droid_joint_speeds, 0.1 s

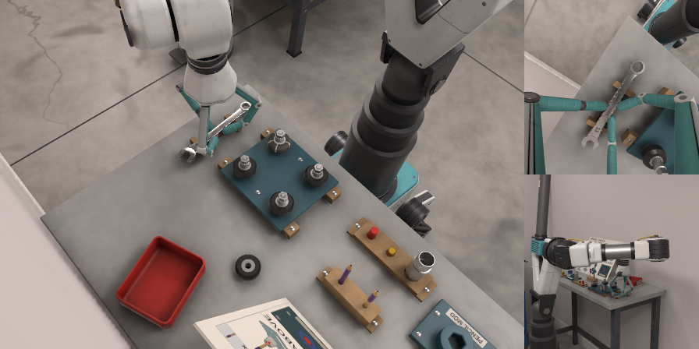R joints 105 45 -104 115 -86 79 150, 434 -102 -13, -3 5 -100, -15 99 5, 18, tips 0 -16 168, 13 8 167, -13 8 167. Torso joints 262. Camera 720 312 705, -36 -37 -86, -77 63 6

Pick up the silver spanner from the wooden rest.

[0.00, 0.00, 0.00, 0.00, 0.00, 0.00, 0.00, 0.93, 0.000, -0.028, 0.004, -0.013, -0.008, 0.001, 0.013, -0.008, 0.001, 0.000]
